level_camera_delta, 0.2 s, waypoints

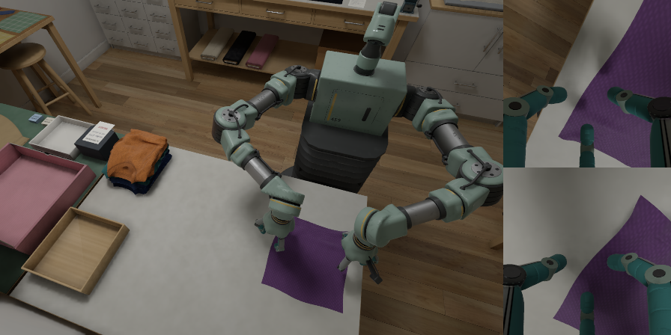R 73 818 322, -6 100 2, 94 7 -32, 55, tips 0 -36 146, 31 18 146, -31 18 146. L 305 816 245, 6 100 -1, -75 4 -66, 55, tips 0 36 147, 31 -18 146, -31 -18 146. Base. Camera 863, 0 81 59, 100 0 0

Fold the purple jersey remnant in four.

R487515487500500500509t500496500i504502500m496502500 L504516480500500500509t500504500i504498500m496498500 B500500500
